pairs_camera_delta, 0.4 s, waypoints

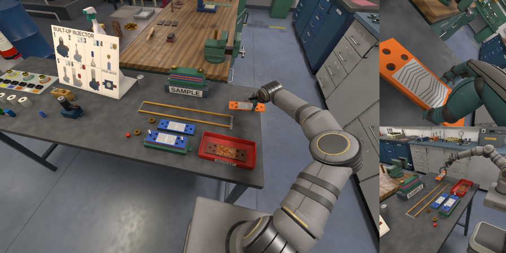R 324 -105 834, 0 61 79, 21 -77 60, 51, tips 12 8 105, 17 71 106, 4 72 105. Base. Head 13 52. Camera 647, 0 -61 -79

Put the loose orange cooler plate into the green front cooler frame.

position x=-143 y=+37 z=-74 rotation rx=+0.4 ry=-1.9 rz=+1.9 grip=-15 thumb thumb_x=+2 thumb_y=+31 thumb_z=-7 index index_x=+0 index_y=-21 index_z=-3 middle middle_x=+0 middle_y=-13 middle_z=-2 | base forward=+0 left=+0 turn_left=+0.0 | head pan=+0.2 tilt=+0.1
